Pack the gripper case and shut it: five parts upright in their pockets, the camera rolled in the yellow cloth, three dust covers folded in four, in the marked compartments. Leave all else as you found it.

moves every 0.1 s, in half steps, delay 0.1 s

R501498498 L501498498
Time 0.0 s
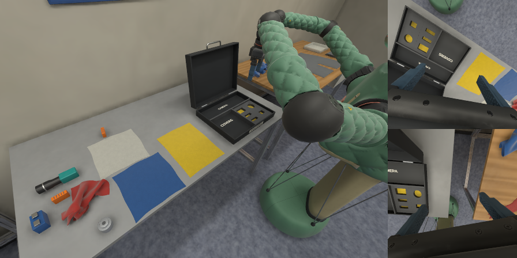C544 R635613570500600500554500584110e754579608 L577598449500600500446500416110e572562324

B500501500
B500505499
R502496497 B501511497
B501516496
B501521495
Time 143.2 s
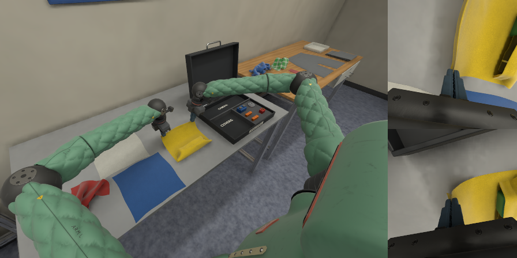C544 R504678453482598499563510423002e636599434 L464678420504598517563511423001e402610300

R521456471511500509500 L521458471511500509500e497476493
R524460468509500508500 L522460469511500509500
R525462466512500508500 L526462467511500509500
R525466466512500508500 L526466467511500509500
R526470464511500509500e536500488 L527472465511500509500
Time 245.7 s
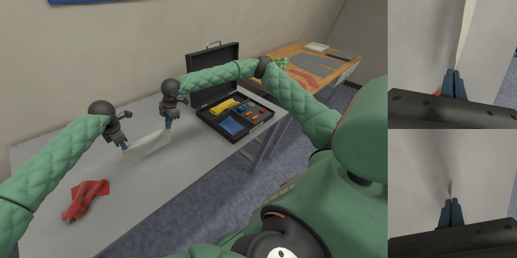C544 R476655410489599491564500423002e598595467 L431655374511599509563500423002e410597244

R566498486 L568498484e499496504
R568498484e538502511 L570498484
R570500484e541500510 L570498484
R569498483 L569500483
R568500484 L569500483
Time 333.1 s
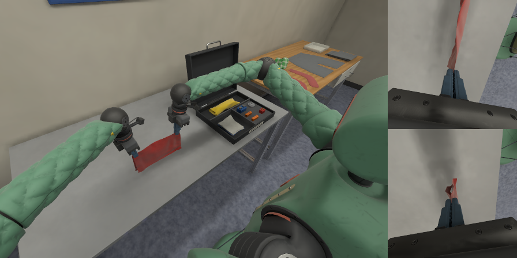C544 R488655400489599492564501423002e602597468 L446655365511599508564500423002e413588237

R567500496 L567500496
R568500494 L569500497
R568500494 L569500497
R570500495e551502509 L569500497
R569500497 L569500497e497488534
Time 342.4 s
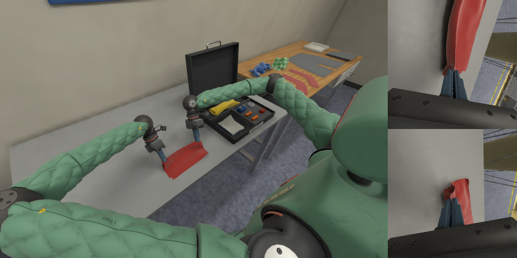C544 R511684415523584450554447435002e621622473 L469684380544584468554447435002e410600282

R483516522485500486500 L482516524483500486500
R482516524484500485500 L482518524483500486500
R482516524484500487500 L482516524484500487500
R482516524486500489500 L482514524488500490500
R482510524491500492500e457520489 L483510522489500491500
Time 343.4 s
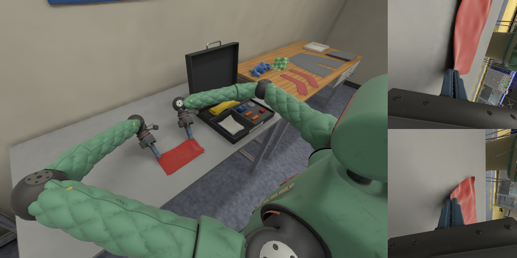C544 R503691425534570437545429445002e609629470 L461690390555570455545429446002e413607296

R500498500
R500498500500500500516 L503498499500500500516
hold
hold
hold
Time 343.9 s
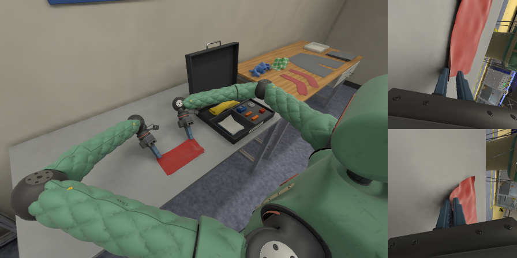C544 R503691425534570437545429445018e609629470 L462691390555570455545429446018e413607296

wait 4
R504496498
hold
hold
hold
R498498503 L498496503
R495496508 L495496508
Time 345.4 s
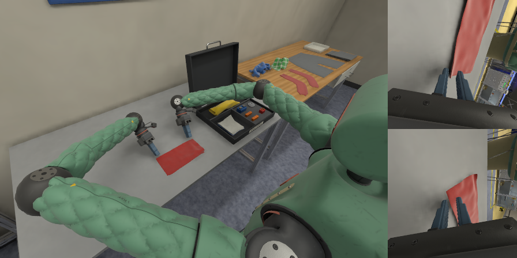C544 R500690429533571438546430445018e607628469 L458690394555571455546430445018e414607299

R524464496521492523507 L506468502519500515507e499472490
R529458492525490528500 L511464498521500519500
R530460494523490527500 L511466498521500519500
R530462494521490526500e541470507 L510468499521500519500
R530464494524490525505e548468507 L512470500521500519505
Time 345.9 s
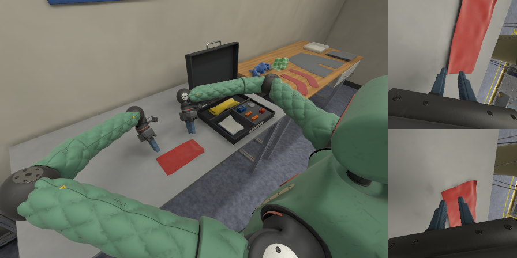C544 R505681429521586454562452438025e618620472 L459682395544584468554446435025e413599293

R534464496524490525500e549472506 L516472501521500516500
R540466497521488526500e556480505 L524474499521500516500
R555464500518482524500 L539474499519500515500
R573464502515476521500 L555472500516500513500
R583468504511472519500 L567476503514500511500
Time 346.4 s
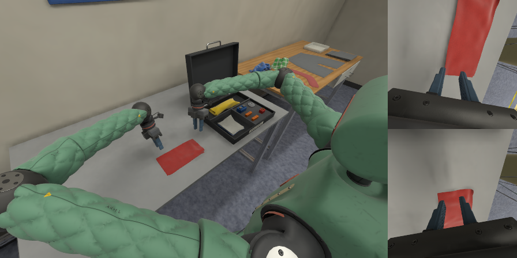C544 R514673428505596474577480439030e634612474 L464676395531594484560468427030e412592286

R587472506512472518500 L572482504512500510500
R588474507512472518500 L574486503512500510500e509480530
R584476507512472518500 L572486504514500511500
R583478504512472518500 L572488504514500511500
R582480499511472517500 L571494505512500510500
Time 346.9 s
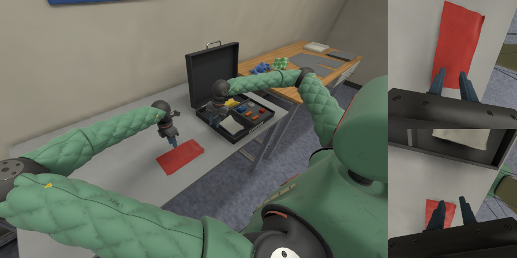C544 R539665430491599486593503463030e668610470 L484671397520598497563485424030e415584291

R565486495506478513500e584500478 L567498508510500507500
R548490493500484512500 L564500508507500504500
R537494491495488511500 L559504508505500503500e517492551
R536496488493490510500 L560506510505500503500
R539496487495490508500 L560508510505500503500
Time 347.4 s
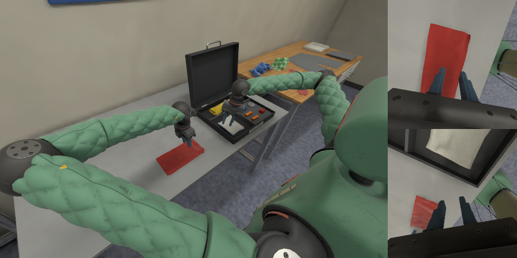C544 R554663429481597485596516479030e688611464 L501672399514599504564494423030e419580303

R538496486496490509500 L560510510505500503500
R536496485496490509500 L558508509505500503500
R533496486496490509500 L556506510e523500556
R525498490496494507500 L541504507503500502500
R517498492497496505500 L524502504
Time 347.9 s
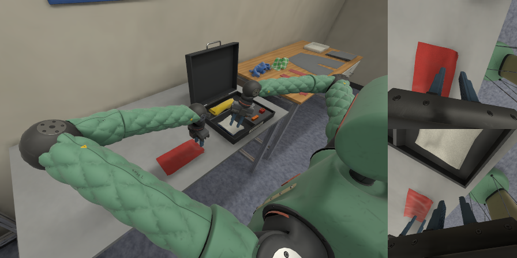C544 R563663426475595480596523486030e700613458 L515675402511599507564499423030e424580314

L510500499
L501498498
hold
hold
hold
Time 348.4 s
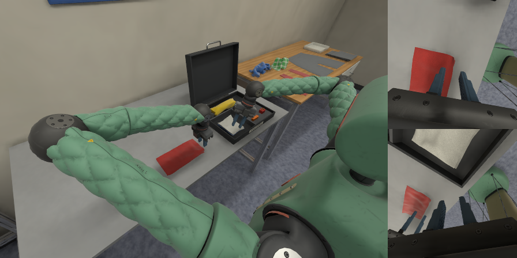C544 R565663426473594478596524487030e704613457 L518675403511599508564500423030e425579317

hold
hold
R499496494 L498498496
hold
hold
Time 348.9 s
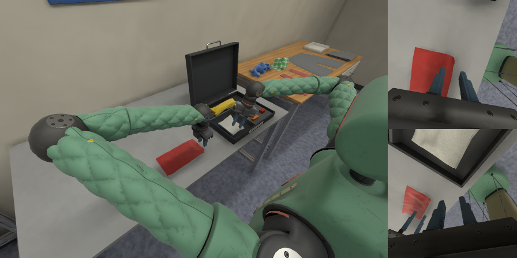C544 R565663425473594478596525487030e703613457 L518675403510599508564500423030e425579317

hold
R496498495503498499500 L492496497500494500500
R489498491503494499500 L485494497498488499500
R481500485507488500500 L472492499495478497500
R474500481510486499503 L461492501492470497503
R470500476513484499500 L454490501492464497500
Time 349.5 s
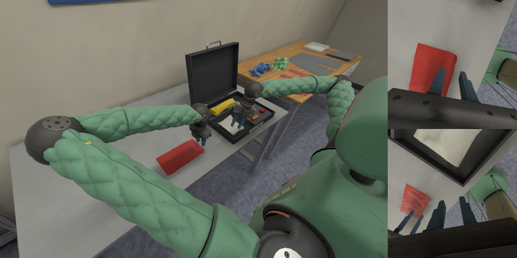C544 R562663424475595480597525494030e698613460 L514674403511599507572497431030e423579314

R469500475513482499500 L452490500492464497500e493498481
R469502475513482499500 L451490502492462497500e493496481
R469500478513482499500 L454490501492462497500
R468500476513482502500e443494522 L453488503492462497500
R469500475513482502500 L451488502491462496500
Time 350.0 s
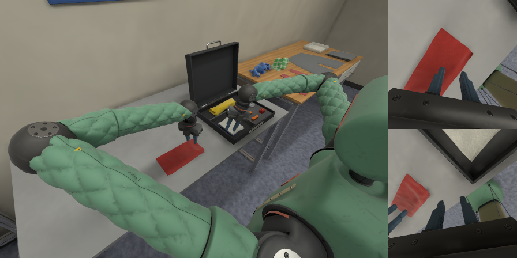C544 R554664418478597487596523512033e683612466 L501673405512599503591491460033e421578307

R469502475513482499503 L451490502491464496503
R468500476513482499500 L451490502492464497500
R468500476513482499500 L453490503491462499500
R466500475513482499500 L455490504491462499500
R459502471513482499500 L467494503490464501500e502494504
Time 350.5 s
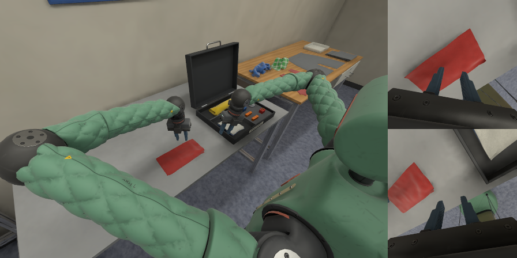C544 R546665413480598495593521529036e670611470 L490671406514599500599486490036e420578302

R448504466512482496500 L477496502491464503500e509488515
R443504463512482493500e388490515 L484496502490464505500
R442504465512484493500e393488511 L483498501490464505500
R440504463512482496500 L483496501490462505500
R443504463512482496500 L486496500490464505500
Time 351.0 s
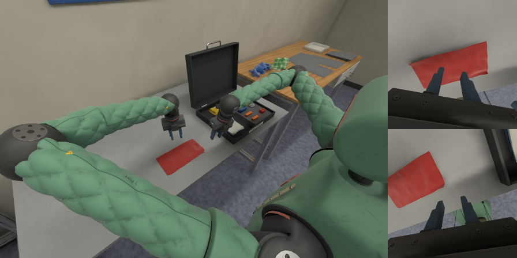C544 R531667404485599503587512547036e640608474 L482670407512599494595490528036e422574304

R443502463512482496500 L486494503490464505500e508490524
R442504465513484494500 L486496503490464505500e510490525
R443504467512484493500 L490498501490464505500e510494525
R444506466510484495500 L494500498490466505500e509500523
R441502469508490498500 L498496499493478503500
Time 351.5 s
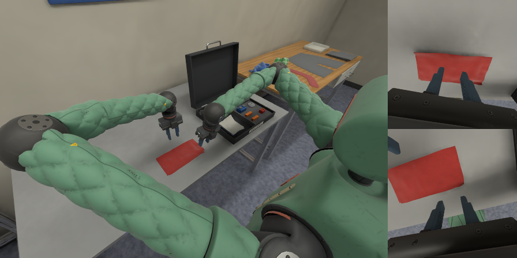C544 R517668396489599511580503560036e618605472 L479670408511599489583497556036e423570306

R440502471503496499500 L507496497497492501500
R442502472500498500500 L514496497
R445502474 L517496496
R460500481 L514498497
R474500488 L509498497
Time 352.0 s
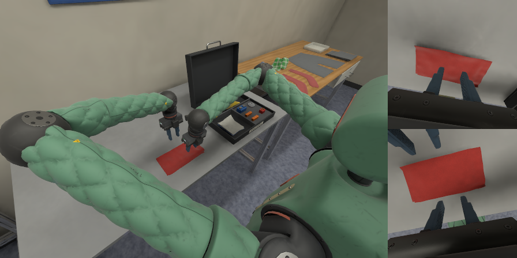C544 R500670389490599513577499564036e595605467 L481670407511599487577500564036e425569308

L507498497
R499498497 L506496499
hold
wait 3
R504498501 L503498499
L504498501
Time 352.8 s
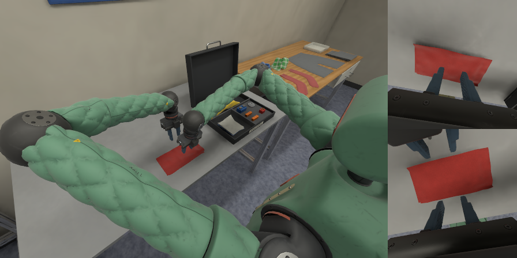C544 R498670388489599513577500564036e594605466 L481670407511599487577500564036e425569308

hold
hold
hold
R503506499 L503506499
R503518499 L503518499
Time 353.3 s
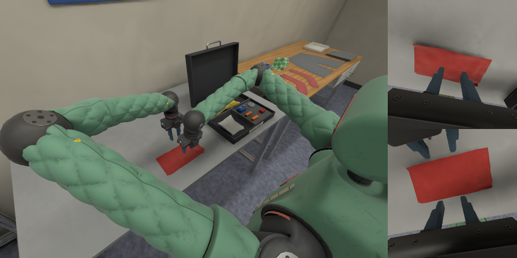C544 R498671388489599513577500564036e594606467 L482671407511599487577500564036e425569309

R502538501 L503538499
R500552500 L503552499e500532526
R500560500 L504562498
R501562498 L504562498
R501562498 L504560498
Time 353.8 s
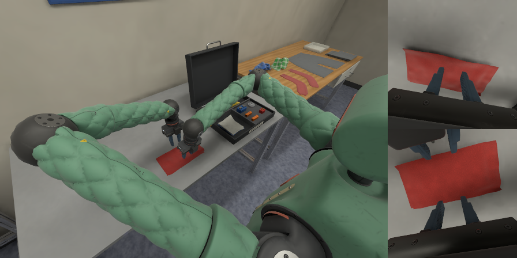C544 R498685388489599513577500564036e593614467 L482685407511598486577500564036e424576313

R501558498 L504556498
R503536499501502503500 L504538498
R503520499 L504520498
R503506499 L503506499
R503502499 L503502499
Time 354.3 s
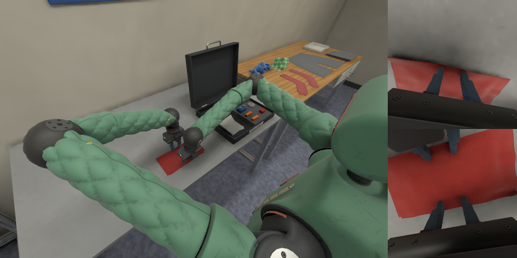C544 R498694388489598514578500563036e593620466 L483694407511598487577500564036e424581315

hold
L503498499
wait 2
R501502498 L503498499
R501502498500500500495 L503500499500500500495
R503502502
R505502503500500500490 L504500501500500500490
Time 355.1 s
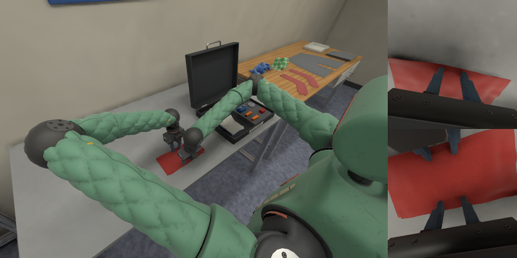C544 R498694388489598514578500563036e593620466 L483695407511599487577500564031e424581315

L505500503
R506502502500500500490 L507500504500500500495
R507502504
R507502504500500500490 L506500502500500500495
R506502502 L506500502
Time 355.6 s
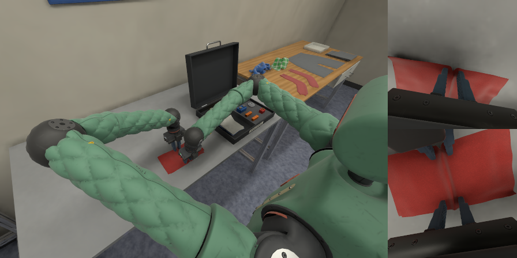C544 R499694389489598513578500563016e595620467 L484695408511599487577500564016e424581316

R506502502500498500494 L506500502500500500494
R506502502 L506500502
R506502502500500500497 L506500502500498500497
R506502502 L506500502
R505502503500500500495 L506500502500500500495
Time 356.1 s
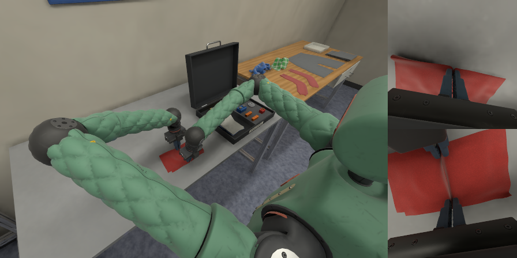C544 R500694390489598513577500563005e596620467 L485695409511599487577500564004e425582318

R505502503e503502499 L506500502
R506502502e503502499 L504500501
Re502500501 L504500501
Le505508510
hold
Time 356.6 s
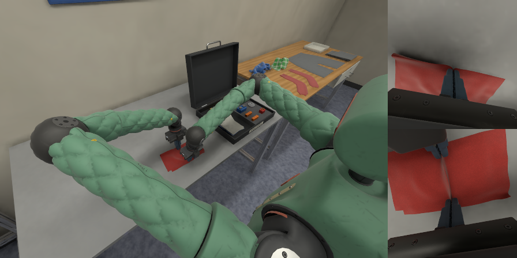C544 R500694390489598513577500563002e597619467 L485694409511599487577500564002e425581318

hold
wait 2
R500502500500500500510
R497502501500500500509
R494502501
R493502500500500500514
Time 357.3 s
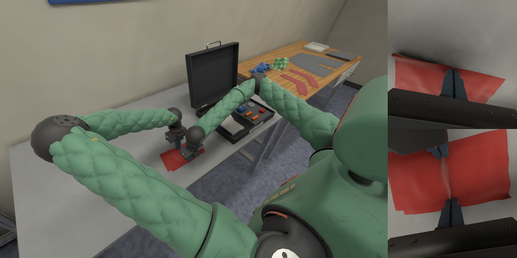C544 R500694391489598513577500564002e596618467 L485694409511599487577500564002e425580319

R493502500
R496502499502500501519
R496502499
R494502501500500500505
R493502500
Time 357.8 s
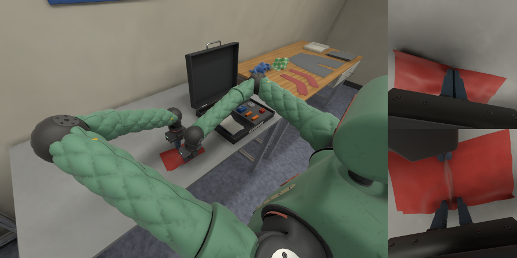C544 R498694391488598514577500564021e595618467 L485694409511599487577500564002e425580319

R496502499500500500505
R494502498
R493502500500500500506
R493502500
R494500501
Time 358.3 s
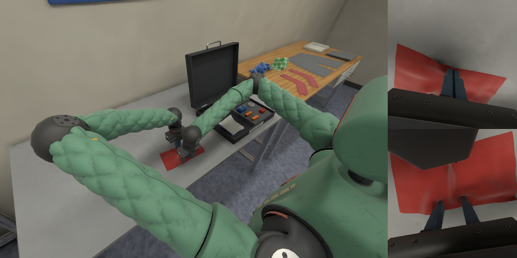C544 R496694391489598513577500563036e594618466 L485694409511599487577500564002e425580319

R497498501
R501492498
R505484496
R507478493
R510480488
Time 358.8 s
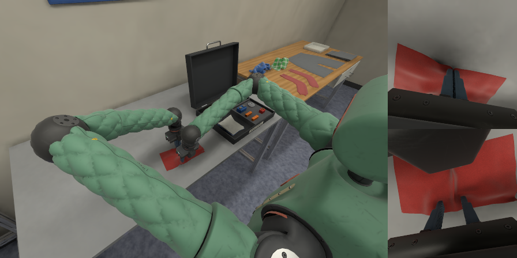C544 R496693391489598513577500563036e593617467 L485694409511598487577500564002e425580319

R511486486
R509492489
hold
hold
hold
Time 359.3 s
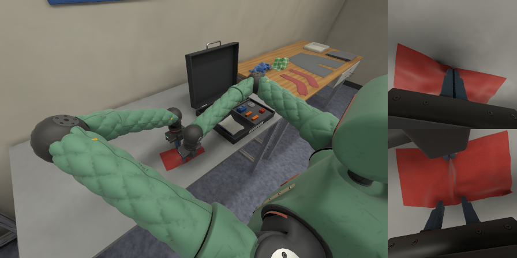C544 R497690389489598513577500564036e593616466 L485694409511599487577500564002e425580319

R503500499
R504504498
R503510495
R503514495
R502512497
R504508498
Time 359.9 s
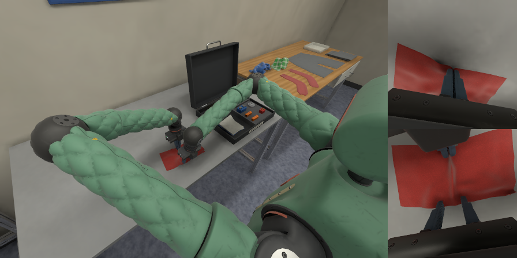C544 R498693388489598514577500563036e593618466 L485694409511599487577500564002e425580319

R504504498
R503502499
hold
hold
R501498498
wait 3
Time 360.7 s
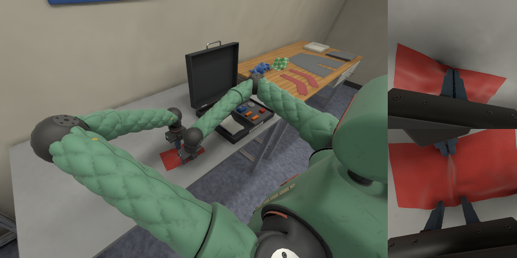C544 R498694388489598513577500564036e593619466 L485694409511599487577500564002e425580319

R501500498
R503502499500500500495
hold
R504502501500500500490
R505502503
R507502504500500500494
hold
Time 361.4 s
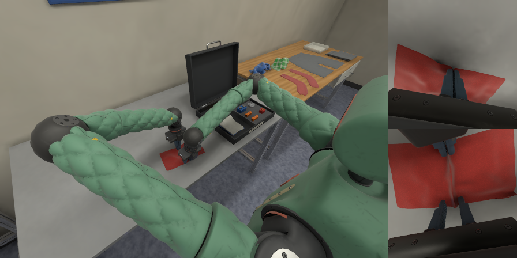C544 R499694389489598514577500564020e594619467 L485694409511599487577500564002e425580319

R506502502500500500495
R506502502
R506502502500500500495
R506502502
R505502503500500500497
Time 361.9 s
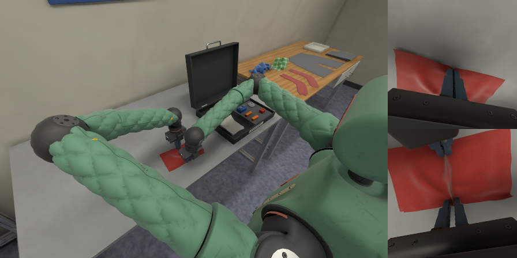C544 R499694389489598514577500563011e595619467 L485694409511599487577500564002e425580319

R507502504
R506502502500500500495
R506502502
R506502502
hold
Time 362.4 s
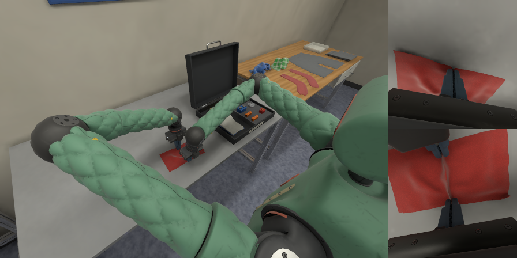C544 R500694390489598514577500563002e596619467 L485694409511599487577500564002e425580319

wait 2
R503498499 L501496498
R503492499 L501490498
R503480499 L501480498
R503470499 L503468499
R502464497 L504464498
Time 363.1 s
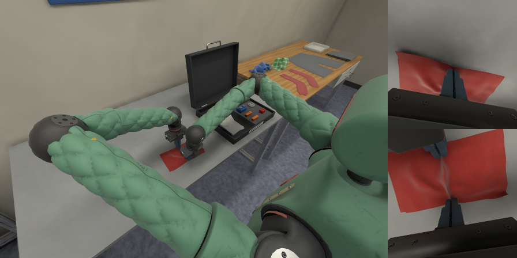C544 R501692391489598513577500563002e597618468 L485692409511598487577500564002e425580318

R502464497 L502464497
R501466498 L501466498
R502470501 L500468500
R502474501 L500476500
R501482498 L501482498
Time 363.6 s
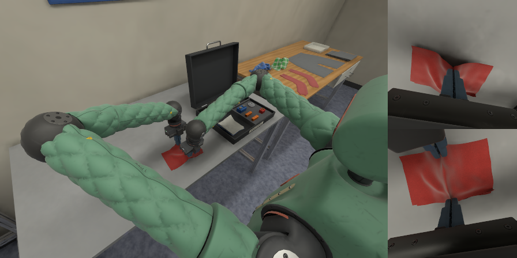C544 R501683391489598514577500564002e597613468 L485683409511599487577500564002e425575315

R501490498
hold
hold
hold
R501502498500500500510 L503500499
R501506498500500500523 L503502499
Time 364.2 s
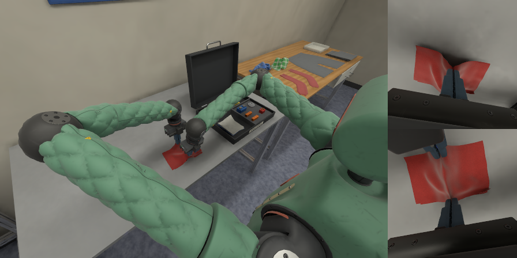C544 R501683390489598514577500563002e597612468 L485683409511598487577500564002e425575315

R500512500 L503504499
R500518500500500500532 L501506498
R500518500 L501508498
R500516500 L501508498
R500516500 L503508499
